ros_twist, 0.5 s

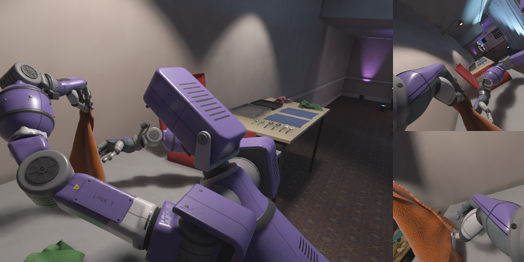R 618 -123 161, 1 94 -34, 100 -1 0, 27, tips 15 26 125, 21 68 125, 4 68 125, -13 69 122. L 594 -46 372, 0 -57 -82, 0 82 -57, 0, tips 16 -38 124, 22 -51 126, 5 -49 125, -13 -47 122. Base. Camera -57 602 604, 37 -88 -31, -91 -41 9

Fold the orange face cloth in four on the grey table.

right_twist: {linear: {x: -0.001, y: 0.047, z: -0.016}, angular: {x: 0.00, y: 0.00, z: -0.04}}
right_gripper: {position: 0.028}
right_thumb: {thumb_x: 0.000, thumb_y: 0.000, thumb_z: 0.000}
right_index: {index_x: 0.000, index_y: 0.000, index_z: 0.000}
right_middle: {middle_x: 0.000, middle_y: 0.000, middle_z: 0.000}
right_ring: {ring_x: 0.000, ring_y: 0.000, ring_z: 0.000}
left_twist: {linear: {x: 0.000, y: 0.000, z: 0.000}, angular: {x: 0.00, y: 0.00, z: 0.00}}
left_gripper: {position: 0.000}
left_thumb: {thumb_x: 0.000, thumb_y: 0.000, thumb_z: 0.000}
left_index: {index_x: 0.000, index_y: 0.000, index_z: 0.000}
left_middle: {middle_x: 0.000, middle_y: 0.000, middle_z: 0.000}
left_ring: {ring_x: 0.000, ring_y: 0.000, ring_z: 0.000}
cmd_vel: {linear: {x: 0.000, y: 0.000}, angular: {z: 0.000}}
